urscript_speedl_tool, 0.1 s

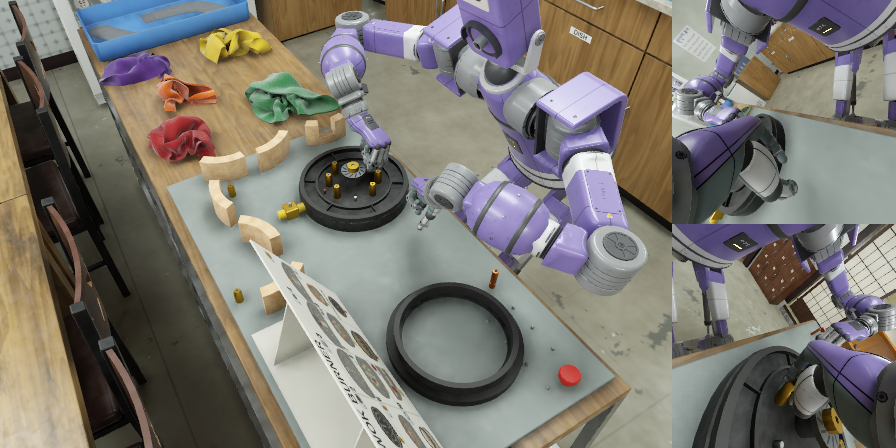R 48 913 1050, -14 96 -24, 76 -5 -65, 0, tips 1 53 115, 18 53 122, 7 45 62, -10 43 55. L 148 900 863, -25 97 1, 3 2 -100, 15, tips 15 -26 125, 15 -68 125, 7 -43 74, -10 -40 66. Base. Camera 967, -3 73 69, 100 4 0

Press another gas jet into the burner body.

speedl(in_tool([0.000, 0.000, 0.000, 0.00, 0.00, 0.00]), a=5) # right
rq_move(255) # right
set_thumb([0.002, -0.016, 0.001]) # right
set_index([0.000, 0.000, 0.000]) # right
set_middle([0.000, 0.000, 0.000]) # right
set_ring([0.000, 0.000, 0.000]) # right
speedl(in_tool([0.000, 0.000, 0.000, 0.00, 0.00, 0.00]), a=5) # left
rq_move(215) # left
set_thumb([0.000, 0.000, 0.000]) # left
set_index([0.000, 0.000, 0.000]) # left
set_middle([0.000, 0.000, 0.000]) # left
set_ring([0.000, 0.000, 0.000]) # left
set_base([0.000, 0.000, 0.00])
